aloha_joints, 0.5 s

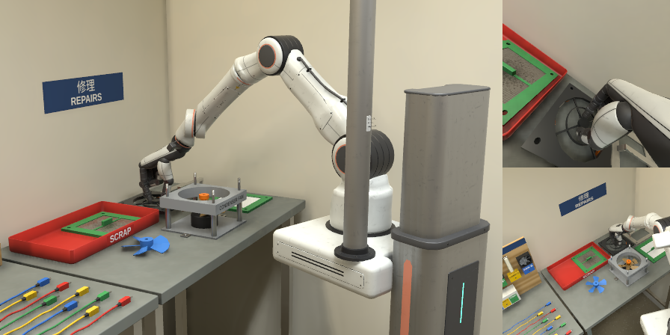R joints -5 44 84 35 21 -59, 805 133 31, 4 2 -100, 92 40 4, 13, tips 21 42 176, 22 87 178, 9 64 89, -14 60 80, -31 60 72. Torso joints 539. Base. Camera -953 1188 605, 75 -62 -23, -64 -77 0
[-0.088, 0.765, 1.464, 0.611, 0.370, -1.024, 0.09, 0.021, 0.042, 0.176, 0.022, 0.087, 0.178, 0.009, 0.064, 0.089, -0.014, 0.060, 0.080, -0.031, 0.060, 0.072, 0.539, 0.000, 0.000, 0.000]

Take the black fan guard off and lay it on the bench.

[-0.089, 0.767, 1.465, 0.616, 0.368, -1.028, 0.10, 0.021, 0.041, 0.176, 0.022, 0.089, 0.179, 0.009, 0.064, 0.089, -0.015, 0.060, 0.080, -0.031, 0.060, 0.072, 0.539, 0.000, 0.000, 0.000]
